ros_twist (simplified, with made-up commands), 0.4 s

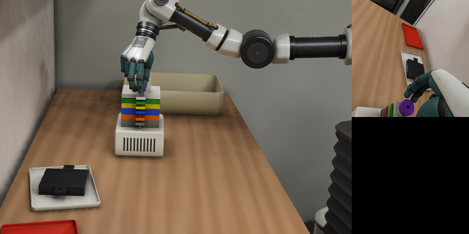R 669 -318 208, 0 0 -100, 56 83 0, 32, tips 15 24 124, 24 71 126, 6 70 125, -10 40 64, -22 40 58. Base. Camera 948 1258 623, -23 -93 -30, -97 22 5

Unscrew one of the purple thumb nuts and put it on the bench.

twist: {linear: {x: -0.004, y: 0.002, z: -0.001}, angular: {x: 0.00, y: 0.00, z: -1.16}}
gripper: {position: 0.032}
thumb: {thumb_x: 0.000, thumb_y: 0.000, thumb_z: 0.000}
index: {index_x: 0.000, index_y: 0.000, index_z: 0.000}
middle: {middle_x: 0.000, middle_y: 0.000, middle_z: 0.000}
ring: {ring_x: 0.001, ring_y: 0.000, ring_z: 0.004}
little: {little_x: 0.000, little_y: -0.003, little_z: 0.001}
cmd_vel: {linear: {x: 0.000, y: 0.000}, angular: {z: 0.000}}
